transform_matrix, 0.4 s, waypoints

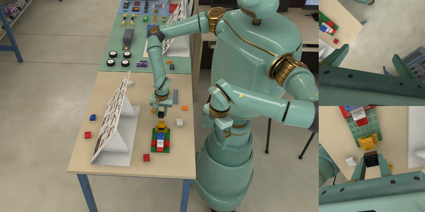R 406 -144 110, 0 -1 -100, 82 -58 0, 31. L 411 269 375, 0 0 -100, 0 100 0, 110. Base. Camera 922 790 1213, -34 -63 -70, -88 47 0
right matrix: 0.578 0.816 -0.004 0.406 0.816 -0.578 -0.014 -0.144 -0.014 0.005 -1.000 0.110; gripper: 0.031
left matrix: -1.000 -0.001 0.005 0.411 -0.001 1.000 0.004 0.269 -0.005 0.004 -1.000 0.375; gripper: 0.110
base: 0.000 0.000 0.000

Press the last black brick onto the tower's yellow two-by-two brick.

right matrix: 0.519 0.854 0.001 0.415 0.854 -0.519 -0.009 -0.119 -0.007 0.005 -1.000 0.096; gripper: 0.020
left matrix: -1.000 -0.001 -0.001 0.411 -0.001 1.000 0.000 0.269 0.001 0.000 -1.000 0.375
